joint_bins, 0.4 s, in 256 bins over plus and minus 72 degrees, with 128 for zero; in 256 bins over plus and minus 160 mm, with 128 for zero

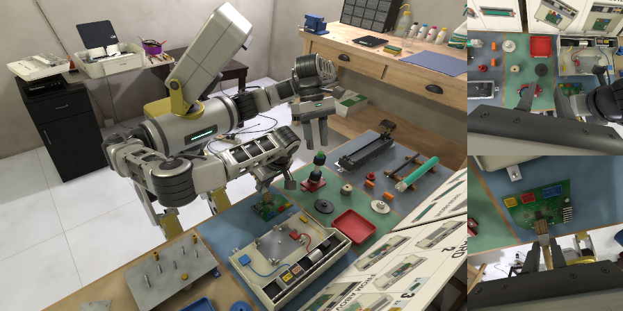R joints 107 0 -92 88 -56 89 89, 305 87 893, -29 1 -96, -2 -100 0, 21. L joints 123 62 -79 123 -75 96 50, 377 211 1038, 45 -12 -88, -26 -97 0, 36. Torso joints 255. Base. Camera 741 -373 1503, -61 49 -62, 61 79 1

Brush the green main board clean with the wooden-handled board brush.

127 127 127 119 127 131 121 0 128 128 128 128 128 128 128 83 128 128 128 128
